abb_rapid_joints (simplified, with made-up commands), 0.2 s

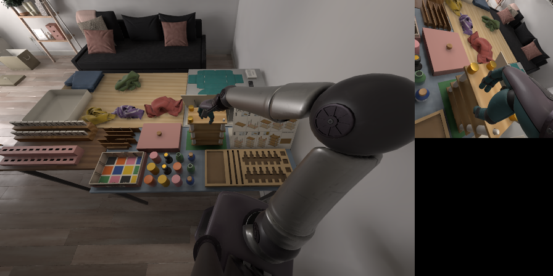R joints -20 23 20 104 23 24 -47, 427 359 327, -1 0 -100, 42 91 0, 38, tips 15 20 124, 23 73 125, 7 74 125, -10 40 66, -21 39 60. Torso joints 796. Camera 6 181 868, 50 20 -84, 38 -92 0
MoveAbsJ [-20.4,22.6,20.1,103.7,23.2,23.6,-46.8], v10, fine, tool0;
g_MoveTo 37.9;
Set_thumb [14.8,20.3,124.3];
Set_index [23.4,72.9,125.3];
Set_middle [6.6,73.5,125.4];
Set_ring [-9.8,40.3,65.8];
Set_little [-21.1,39.1,59.8];
Set_torso [796.2];

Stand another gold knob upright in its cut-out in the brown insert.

MoveAbsJ [-31.8,28.2,15.3,93.4,16.6,25.7,-37.2], v300, fine, tool0;
g_MoveTo 37.8;
Set_thumb [14.7,20.4,124.3];
Set_middle [6.6,73.8,125.4];
Set_ring [-9.9,40.4,65.3];
Set_little [-20.7,39.2,59.9];
